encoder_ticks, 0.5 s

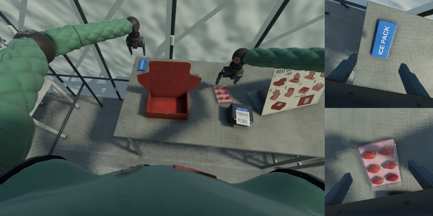R joints 82 52 -114 93 82 -59 -142, 770 -381 99, 0 0 -100, 9 -100 0, 110. L joints 73 30 -92 65 79 -71 -144, 967 225 141, 6 0 -100, -2 -100 0, 82. Torso joints 909. Base. Head 3 60. Camera 135 2 831, 49 3 -87, 6 -100 0
2975,2644,752,3104,2981,1373,438,110,2882,2393,1000,2793,2942,1240,410,82,909,0,0,2048,2085,2727

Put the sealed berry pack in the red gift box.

2977,2644,752,3109,2976,1372,444,110,2848,2256,1022,2522,2975,1235,268,82,909,0,0,2048,2083,2727
